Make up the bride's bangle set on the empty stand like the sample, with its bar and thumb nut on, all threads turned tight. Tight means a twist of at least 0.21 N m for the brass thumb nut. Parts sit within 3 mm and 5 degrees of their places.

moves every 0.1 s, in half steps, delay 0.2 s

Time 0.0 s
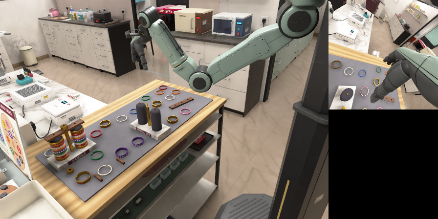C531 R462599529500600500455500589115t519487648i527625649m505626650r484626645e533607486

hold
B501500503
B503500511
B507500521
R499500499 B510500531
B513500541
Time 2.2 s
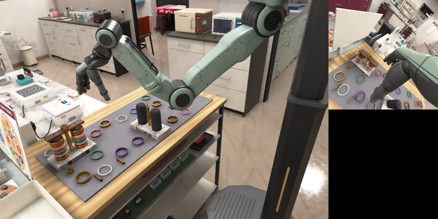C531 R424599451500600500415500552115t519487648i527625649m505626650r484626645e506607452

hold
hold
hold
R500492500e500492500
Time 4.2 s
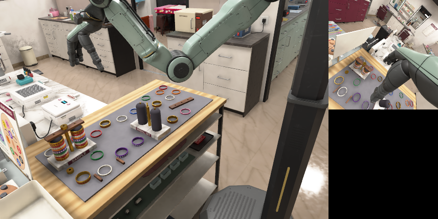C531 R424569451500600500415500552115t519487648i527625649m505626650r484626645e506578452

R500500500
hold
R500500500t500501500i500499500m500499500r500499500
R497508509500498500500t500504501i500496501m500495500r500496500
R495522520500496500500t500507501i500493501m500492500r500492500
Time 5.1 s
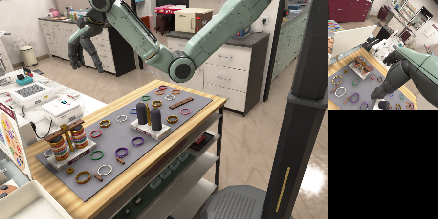C531 R422575455500600500413500549104t520495649i527617650m505618650r484618645e508580456

R481578570499492501500i500498500m500497500r500495500
R482580568501492501500t500501500i500502500m500499500r500499500
R481580567501490501500t500501500i500500499m500498500r500499500
R481580567499490501500t500503500i500499500m500498500
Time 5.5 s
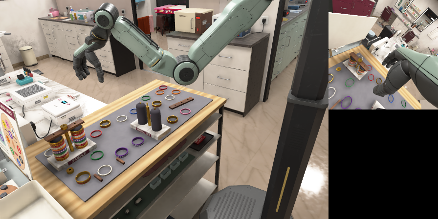C531 R418591470500600500410500544080t520507649i527606650m505606650r484606645e514588466

R481582567499492501500t500517499i500491500m500495499
R481584564501492501500t499500500i500498500m500499500
R482584563501492501500t500496500i500499500
R482584560500492503500
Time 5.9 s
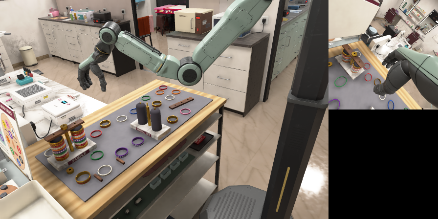C531 R414609485501600500407501537074t520512649i527605650m505604650r484605645e519592475

R483588558500492503500
R485590557501492501500t500499500
R484590551501490501500
R484592549500490503500
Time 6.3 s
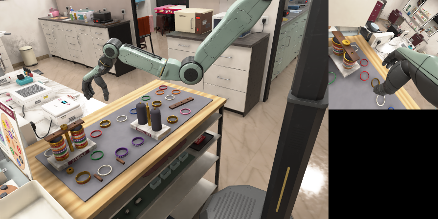C531 R410628498500600500405501531077t520509649i527604650m505604650r484605645e522594481

R487594543500492503500
R490594537500492503500
R491588530501492501500
R492580520501492501500
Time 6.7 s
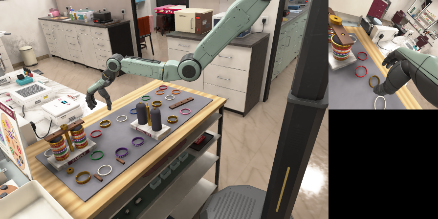C531 R407649509501600500403501524077t520508649i527604650m505604650r484605645e521592487

R495566511500494503500
R497548506500496503500
R499528501501496501500
R500512500
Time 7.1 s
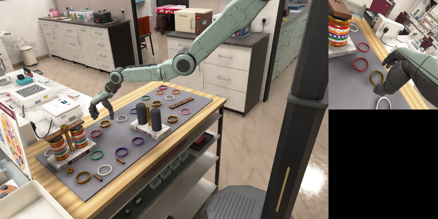C531 R405667514500600500402500519077t520508649i527604650m505604650r484605645e516587491

hold
R500500500
hold
R500506500t500502500i500498500m500497500r500497500
R499520501t500506500i500495500m500494500r500494500
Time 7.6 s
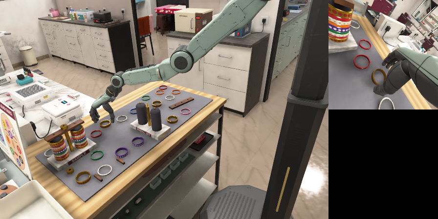C531 R405671514500600500401500517077t520508649i527604650m505604650r484605645e514585492

R497526500500502500500t500509500i500492500m500491500r500491500
R497518500t500511500i500490500m500489500r500490500
Rt500510500i500489500m500489500r500489500
R500500500t500510500i500490500m500495500r500495500
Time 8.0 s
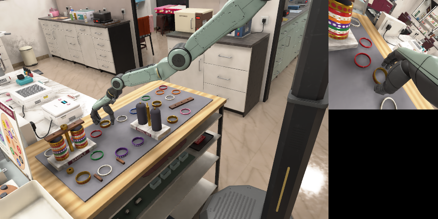C531 R405674514500600500402500518067t520513649i527600650m505599650r484599645e511582492

Rt500498500i500499500m500499500r500495500
Rt500502499i500499499r500497500
Rt500505499i500498499m500498499r500497500
R500498500m500499499
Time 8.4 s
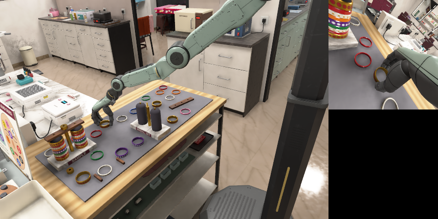C531 R405675514500600500402500518054t520518649i527592651m505591650r484590645e510580493

R500494500t500507500i500496500m500497500r500497500
R501492501m500497500
R500484500500496500500i500495500
R500470500500490500500
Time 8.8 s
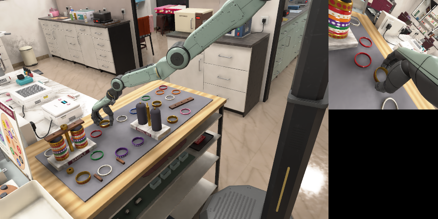C531 R405675514500600500402500518054t520519649i527592650m505592650r484587645e510581492

R504456501500484500500
R514448500500480500500
R523444497500478500500
R530444495499476501500
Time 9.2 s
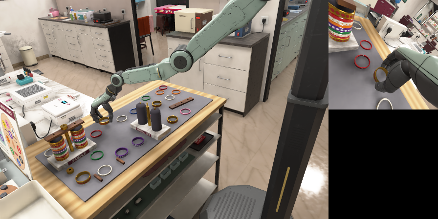C531 R405669514500600500401500511054t520518649i528591650m505591650r484585645e514585492

R538444495499474499500
R549444494499472499500
R561442491499468499500
R572442491499466499500
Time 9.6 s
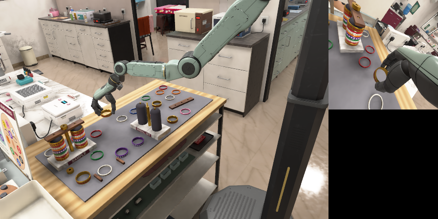C531 R411656513499600501400499493054t519518649i528591650m505591650r484585645e523593493

R578444491499466499500
R579448489498466496500
R579450489498464496500
R579452489499464499500
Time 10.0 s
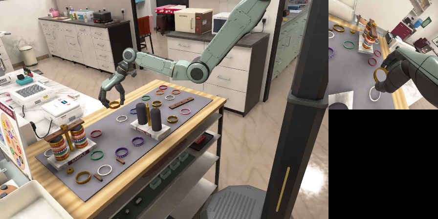C531 R426643511498600501405498468054t519518649i528591650m505591650r484585645e533600493

R585458489499466499500
R587462489498466496500
R576480489498464496500
R563500491498466496500
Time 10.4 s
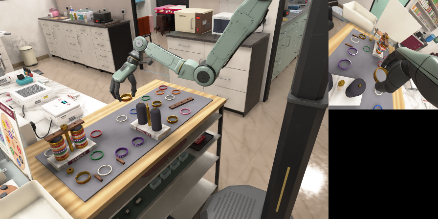C531 R444633509498600500417498445054t519518649i528591650m505591650r484585645e541604494

R541516495498474496500
R518522498500482497500
R506516500499490499500t501507499i499496499
R500506500
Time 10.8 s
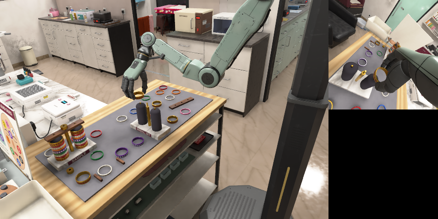C531 R458631507499600500432499426054t519518649i528591650m505591650r484585645e545606494

hold
R500500500
hold
R500506500501500499500
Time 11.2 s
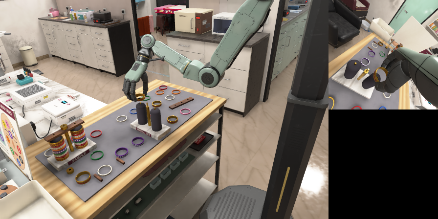C531 R459633507499600499436499423054t520519649i527591650m505591650r484585645e545606494

R501516499503500497500
R501528499
R501540499
R501546499501500501500
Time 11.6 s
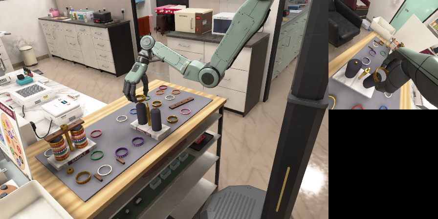C531 R459636507500600500436501424054t520519649i527591650m505591650r484585645e545606494

R500550500
R500560500
R500572500
R500578500
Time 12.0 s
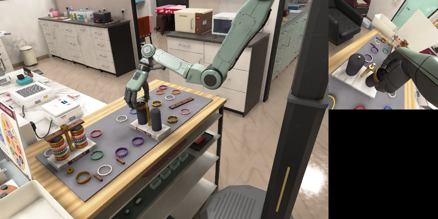C531 R459646507500600501436501424054t520519649i527591650m505591650r484585645e548608492

R500576500
R500560500
R501538501
R501518501
